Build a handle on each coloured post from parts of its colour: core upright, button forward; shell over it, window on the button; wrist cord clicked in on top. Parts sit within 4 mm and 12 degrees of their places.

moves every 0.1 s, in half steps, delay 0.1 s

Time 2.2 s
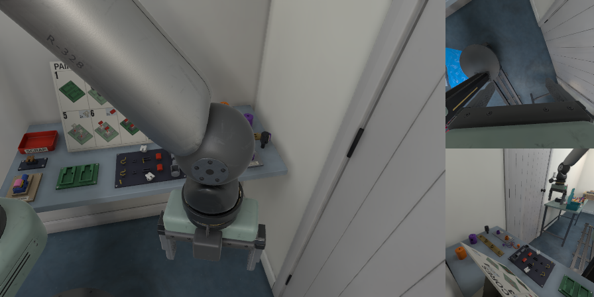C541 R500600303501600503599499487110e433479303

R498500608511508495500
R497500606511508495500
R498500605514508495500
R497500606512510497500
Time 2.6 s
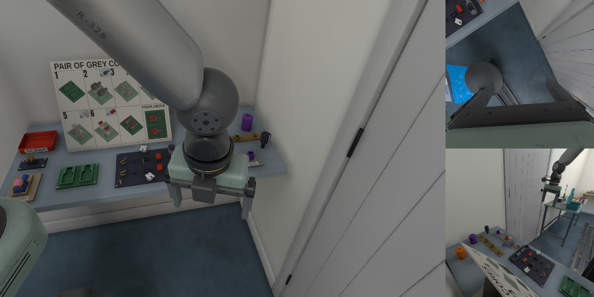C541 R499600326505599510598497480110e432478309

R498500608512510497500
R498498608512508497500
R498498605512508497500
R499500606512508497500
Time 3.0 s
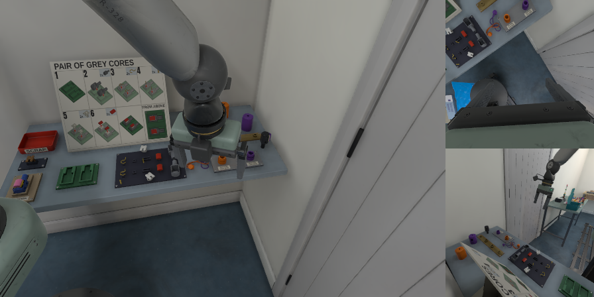C541 R498600350509598519596496473110e433479315

R497500606512508497500
R498498605512508497500
R498498605512508497500
R499500606512508497500
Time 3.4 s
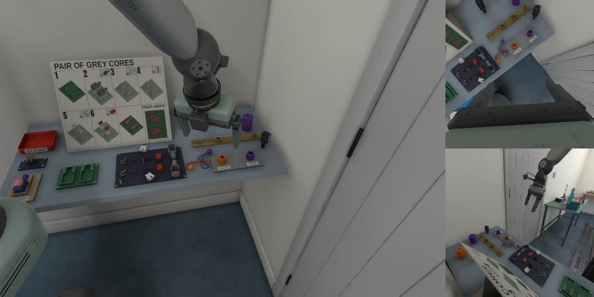C541 R498600371512596526594497467110e436481323

R498498608512508497500
R498498605514508498500
R497498599513508499500
R497500575508506499500
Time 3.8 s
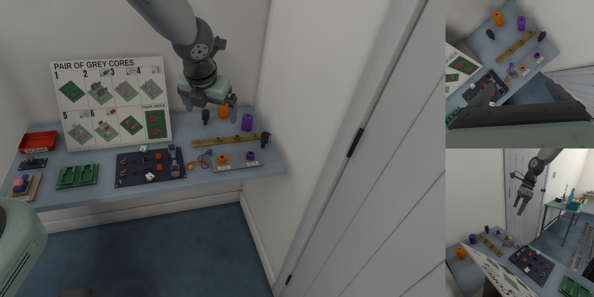C541 R498599398517592535592498460110e438484333

R499500549507504498500
R501498523
hold
hold
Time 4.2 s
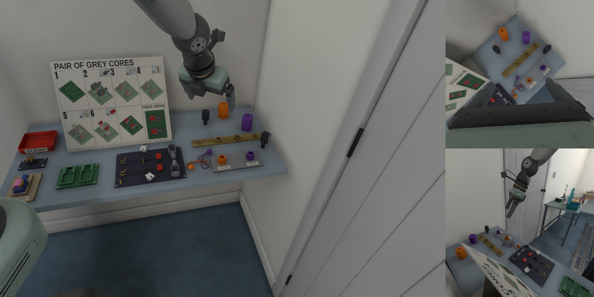C541 R497599410519590539590500457110e439487339

hold
R500502500
R500508500e505510496
R500522500e504524495
R500536500e501536498
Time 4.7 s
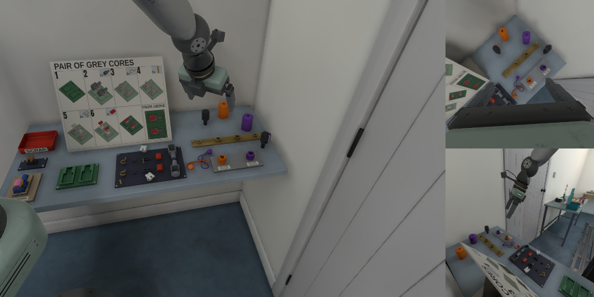C541 R497600410519590539590500457110e439487338

R500548500e503544502
R500552500e505546504
R500546500e502542501
R500538500e500540500
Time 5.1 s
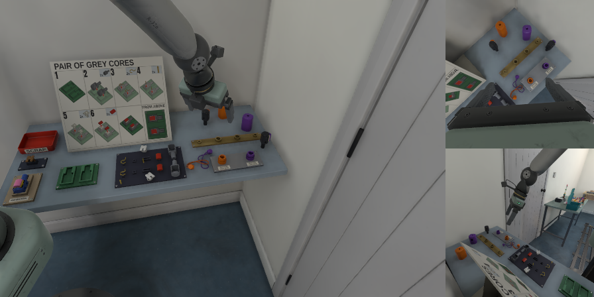C541 R497610410519590539590500457110e440497338

R500538500e498538499
R500538500e500540500
R500540500e500540500
R500538500e500540500
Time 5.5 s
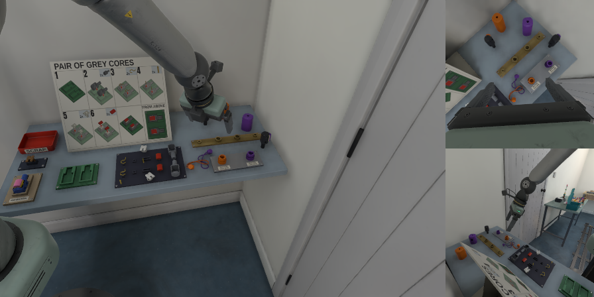C541 R497619410519590539590500457110e440506338

R500530500e494536498
R500514500e492522497
hold
hold
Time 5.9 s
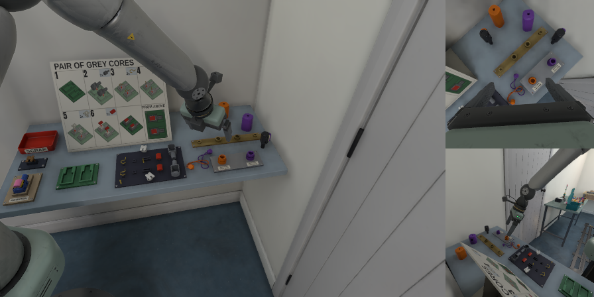C541 R497625410519590539590500457110e439513338

hold
hold
R514504505499506502495
R532506511496514505481
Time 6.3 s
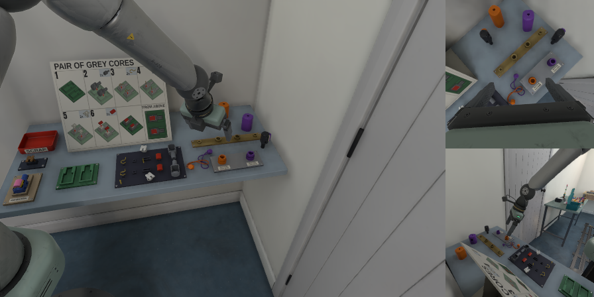C541 R497625410519590539590500457110e439513338

R555512523494524508500
R575514530494534508485
R584516534492540507500
R587514534492540507485
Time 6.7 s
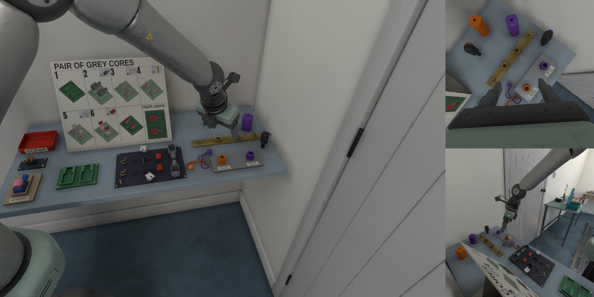C541 R509628415520592532581503441076e442519348

R586516535494540505500
R585516533495540504488
R581514532495538504500
R574512527496536502495
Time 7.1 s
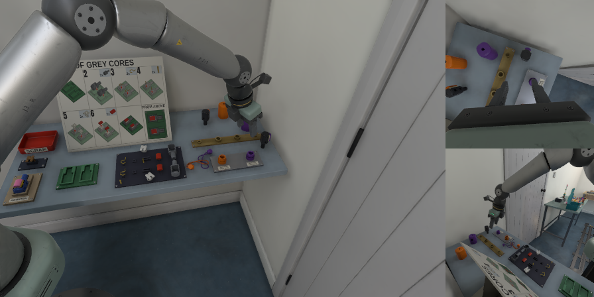C541 R528631422524595520559502419049e448535363

R555508523496526499500
R537506514498518499500
R520502507
hold
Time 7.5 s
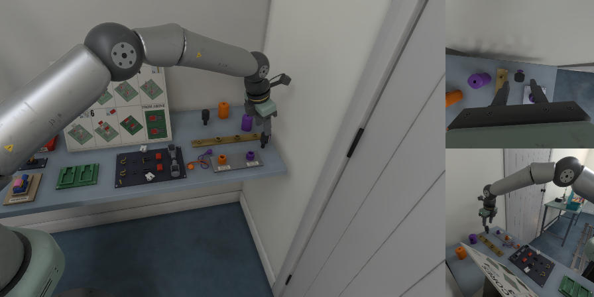C541 R541633427526596512540500408044e454552371

hold
hold
R502510501500512500500
R504522505498524499500
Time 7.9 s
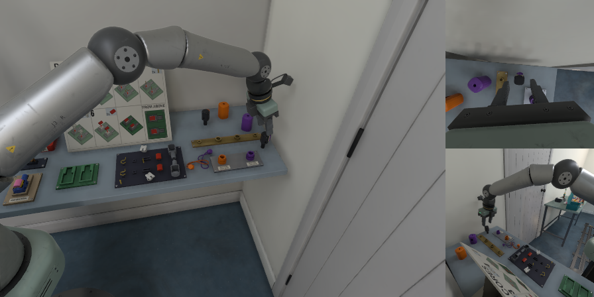C541 R541633427527596512540500408044e454552371

R505538506498526499500
R508546503500522500500
R510546503501512498500
R509538501501504498500
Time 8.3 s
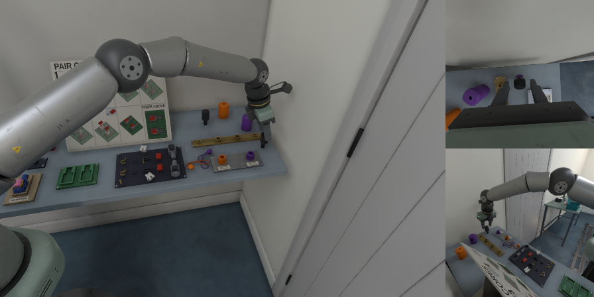C541 R542639428528596507524500403044e455560374

R504522501
hold
hold
R500500500500500500460
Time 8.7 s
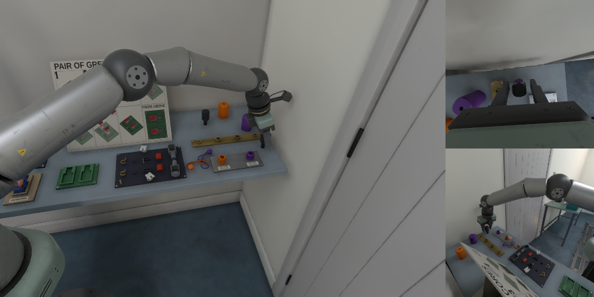C541 R544646428529595506521500402044e456564375

R500500500500500500460
R500500500500500500460
R500500500500500500490
R500500500500500500490
R500500500500500500490
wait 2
R500482500
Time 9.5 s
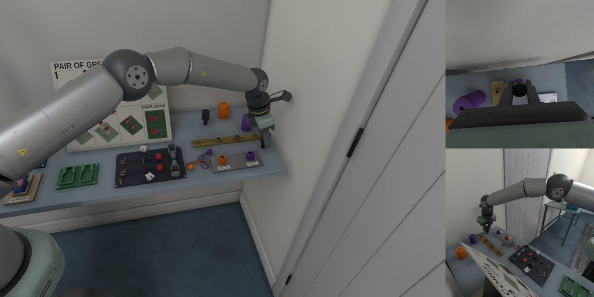C541 R544646428529595506521500402025e456564375

R498464499499506502500
R491466491501524506500
R486482482501542508500
R482490477501554508500
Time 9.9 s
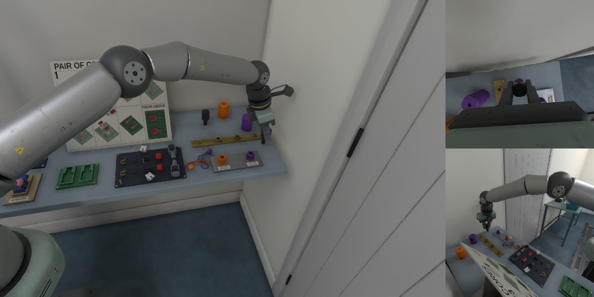C541 R544641428528596505516500401025e455562375

R482492477501558508500
R480494476501560506500
R482494474499560504500
R482492477498560503500
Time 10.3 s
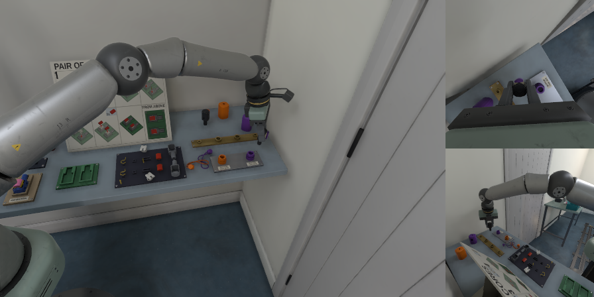C541 R540639423522597496474501403025e453561377

R481492479496560502500
R480492476497560500500
R483494475496560499500
R482498477494560498500
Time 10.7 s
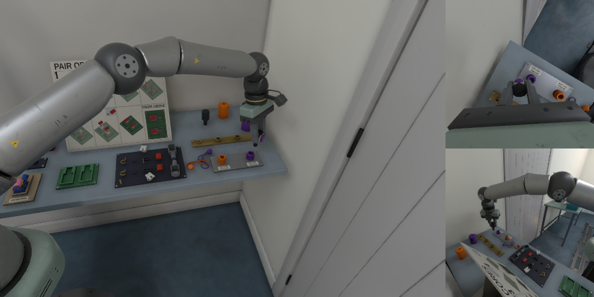C541 R535637417515597484429499429025e451562378

R481504479492558497500
R484502481494550495500
R487504483494542495500
R493504490495524496500
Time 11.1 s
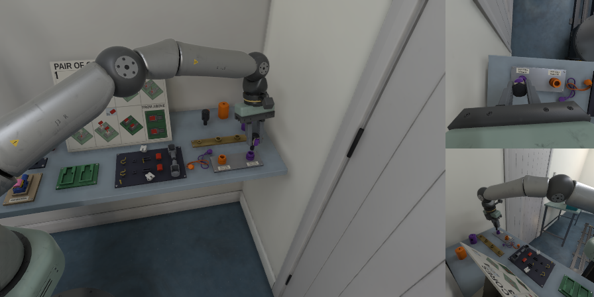C541 R531637412509596474406499466025e451565380

hold
hold
R500508500
R500516500
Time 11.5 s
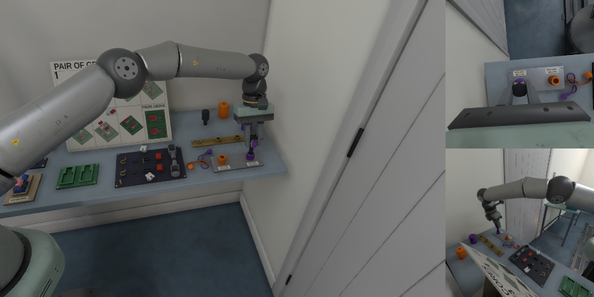C541 R530637411507595471403500476025e451566380

R500520500
R500520500
hold
hold
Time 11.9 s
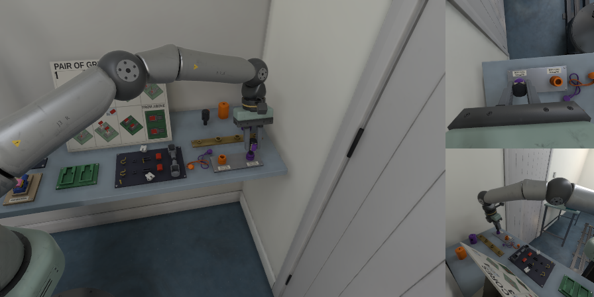C541 R530641411507595471403500476025e451567381

hold
R500502500500500500516
hold
hold
hold
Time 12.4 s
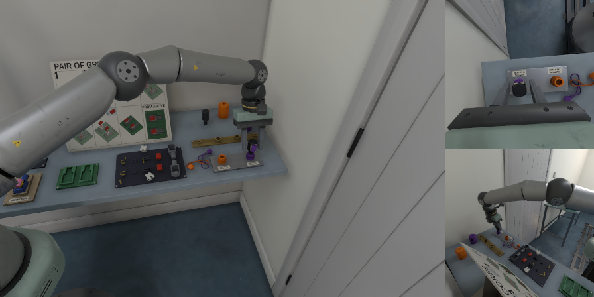C541 R530642411507595471403500476041e451567381

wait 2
R499484502
R498466506
R493450512503502500500
R489446522506504499500
